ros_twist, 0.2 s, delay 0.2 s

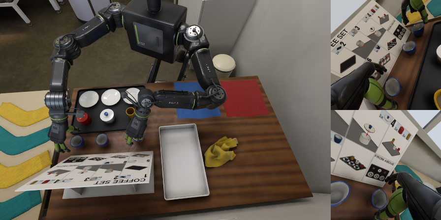R 699 -117 94, 1 0 -100, 99 14 1, 88, tips 15 -5 124, 23 98 126, 6 98 126, -10 40 66, -22 39 59. L 543 142 92, -1 0 -100, -100 9 1, 87, tips 15 4 125, 24 -98 126, 6 -98 125, -10 -40 66, -22 -39 59. Base. Camera 690 359 802, -41 -18 -90, -42 91 1

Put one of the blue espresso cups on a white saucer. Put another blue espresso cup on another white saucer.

right_twist: {linear: {x: 0.002, y: -0.001, z: -0.026}, angular: {x: 0.00, y: 0.00, z: 0.00}}
right_gripper: {position: 0.082}
right_thumb: {thumb_x: 0.000, thumb_y: 0.018, thumb_z: 0.000}
right_index: {index_x: 0.000, index_y: -0.008, index_z: 0.000}
right_middle: {middle_x: 0.000, middle_y: -0.007, middle_z: 0.000}
right_ring: {ring_x: 0.000, ring_y: 0.000, ring_z: 0.000}
right_little: {little_x: 0.000, little_y: 0.000, little_z: 0.000}
left_twist: {linear: {x: 0.000, y: -0.002, z: -0.031}, angular: {x: 0.00, y: 0.00, z: 0.00}}
left_gripper: {position: 0.081}
left_thumb: {thumb_x: -0.001, thumb_y: -0.019, thumb_z: 0.003}
left_index: {index_x: 0.000, index_y: 0.009, index_z: 0.003}
left_middle: {middle_x: 0.000, middle_y: 0.013, middle_z: 0.000}
left_ring: {ring_x: 0.000, ring_y: 0.000, ring_z: 0.000}
left_little: {little_x: 0.000, little_y: 0.000, little_z: 0.000}
cmd_vel: {linear: {x: 0.000, y: 0.000}, angular: {z: 0.00}}
